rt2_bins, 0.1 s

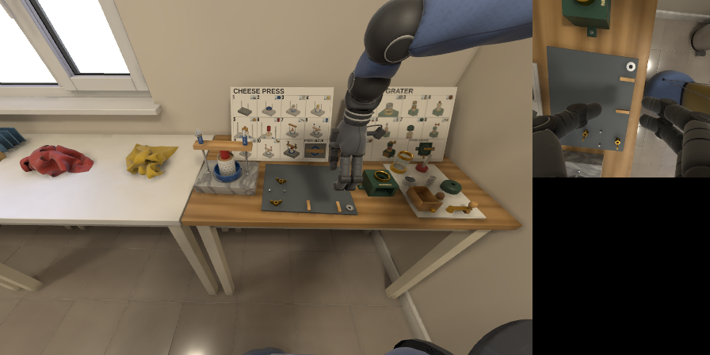R 545 -268 959, 0 1 -100, -100 10 0, 59, tips 0 -41 167, 15 40 168, -15 40 168. Base. Head -6 42. Camera 137 -15 1349, 73 -7 -68, -11 -99 0

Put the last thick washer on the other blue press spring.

0 123 117 117 128 128 130 156 128 128 128 128 128 128 128 128 128 128 128 128 128 128
